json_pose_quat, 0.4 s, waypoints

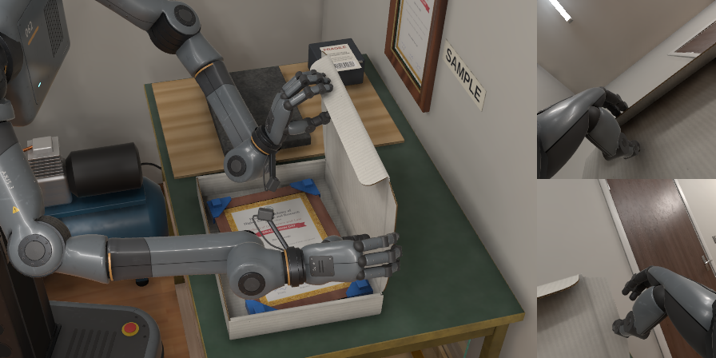R 751 -302 1097, 70 65 -29, 70 -53 48, 48, tips 17 14 124, 26 79 124, 6 79 124, -15 79 121. L 655 27 1141, 93 29 24, 23 7 -97, 52, tips 16 -15 123, 27 -83 125, 6 -83 125, -16 -82 121. Camera 650 -1255 2077, -6 74 -67, 100 9 0
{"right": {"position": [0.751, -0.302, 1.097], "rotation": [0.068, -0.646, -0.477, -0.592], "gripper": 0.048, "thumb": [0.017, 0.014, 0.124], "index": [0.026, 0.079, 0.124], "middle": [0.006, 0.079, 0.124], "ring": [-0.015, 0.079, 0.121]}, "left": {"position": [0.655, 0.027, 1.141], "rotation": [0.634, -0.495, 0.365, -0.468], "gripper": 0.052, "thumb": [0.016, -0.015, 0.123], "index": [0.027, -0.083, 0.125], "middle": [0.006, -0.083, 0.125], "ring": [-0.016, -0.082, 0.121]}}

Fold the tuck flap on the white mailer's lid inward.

{"right": {"position": [0.754, -0.302, 1.096], "rotation": [0.069, -0.646, -0.478, -0.591], "thumb": [0.017, 0.015, 0.124], "ring": [-0.016, 0.079, 0.121]}, "left": {"position": [0.655, 0.026, 1.161], "rotation": [0.633, -0.499, 0.367, -0.465], "gripper": 0.040, "thumb": [0.017, -0.015, 0.123], "index": [0.026, -0.070, 0.124], "middle": [0.006, -0.073, 0.123], "ring": [-0.015, -0.073, 0.120]}}
